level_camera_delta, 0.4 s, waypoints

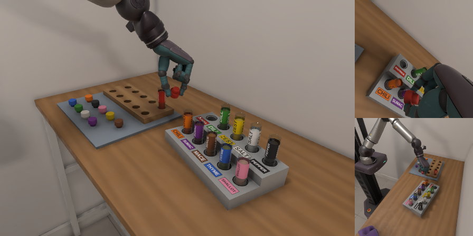R 0 265 630, 1 97 -24, 90 9 43, 12, tips 15 28 124, 16 64 125, 7 45 63, -10 43 56, -22 42 51. Base. Camera 435, 1 48 88, 100 -2 0

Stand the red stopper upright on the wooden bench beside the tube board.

R422510476547487528488t502518494i502483494m500500500r500499501l501500500 B500500500
